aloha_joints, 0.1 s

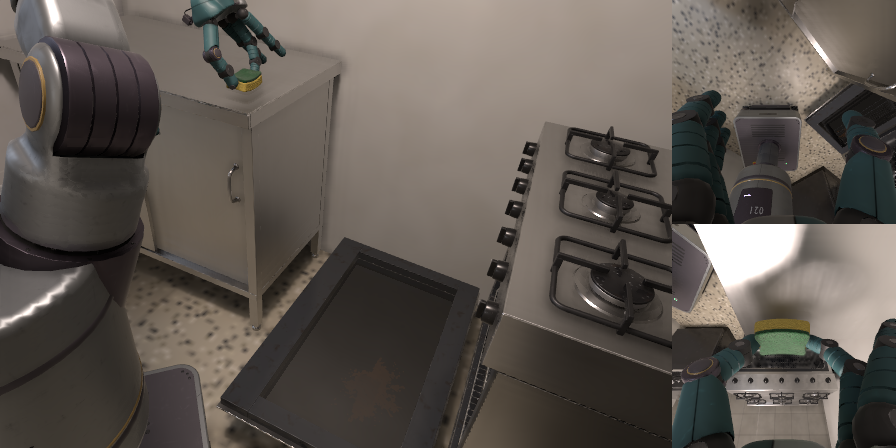R joints -23 62 -72 72 16 75 14, 693 -497 968, -31 -31 -90, 71 -71 0, 74, tips 0 -55 232, 37 158 212, 0 47 235, -37 160 211. L joints -39 52 -15 95 -8 44 124, 640 -127 853, 0 0 -100, 0 -100 0, 202, tips 0 120 232, 37 -117 234, 0 -117 234, -37 -117 234. Torso joints 17. Camera -567 -277 1386, 75 -32 -58, -34 -94 8
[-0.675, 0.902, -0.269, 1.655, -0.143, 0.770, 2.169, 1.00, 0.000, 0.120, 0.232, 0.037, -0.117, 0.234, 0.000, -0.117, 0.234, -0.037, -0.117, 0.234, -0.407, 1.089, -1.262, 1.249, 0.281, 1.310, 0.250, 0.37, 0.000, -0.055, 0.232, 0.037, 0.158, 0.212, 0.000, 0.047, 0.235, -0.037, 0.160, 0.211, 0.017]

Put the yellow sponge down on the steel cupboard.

[-0.674, 0.904, -0.269, 1.652, -0.142, 0.774, 2.169, 1.00, 0.000, 0.120, 0.232, 0.037, -0.117, 0.234, 0.000, -0.117, 0.234, -0.037, -0.117, 0.234, -0.396, 1.102, -1.243, 1.246, 0.297, 1.284, 0.258, 0.29, 0.000, -0.052, 0.231, 0.037, 0.162, 0.208, 0.000, 0.041, 0.234, -0.037, 0.162, 0.208, 0.017]
